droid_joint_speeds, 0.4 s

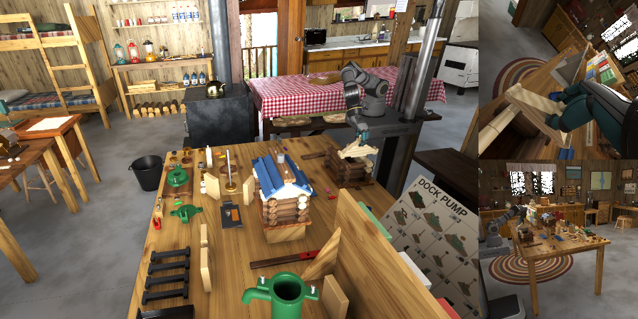R joints -14 58 62 66 -33 48 -28, 396 476 1014, 0 0 -100, 0 100 0, 22, tips 13 22 104, 18 56 105, 4 57 105. Torso joints 581. Base. Camera 997 1444 1545, -7 -87 -49, -99 11 -6

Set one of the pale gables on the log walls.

[0.01, 0.00, 0.00, 0.03, 0.00, -0.03, -0.01, 0.91, 0.000, 0.000, 0.000, 0.000, 0.000, 0.000, 0.000, 0.000, 0.000, 0.000, 0.000, 0.000, 0.000]
